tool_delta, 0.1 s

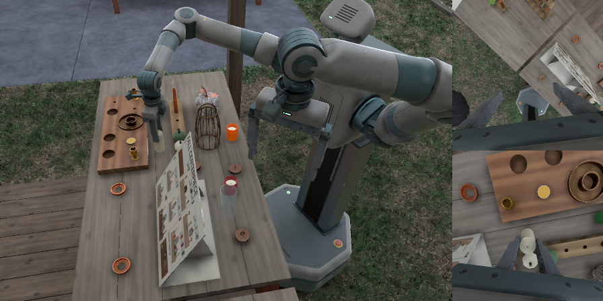R -265 952 1065, 0 100 0, 16 0 99, 39. L 130 545 526, 1 100 0, -89 1 45, 128. Base. Camera 1065, 1 70 72, 100 -2 0

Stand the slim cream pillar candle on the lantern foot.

R537531463500500500490 L499500500500500500500 B500500500
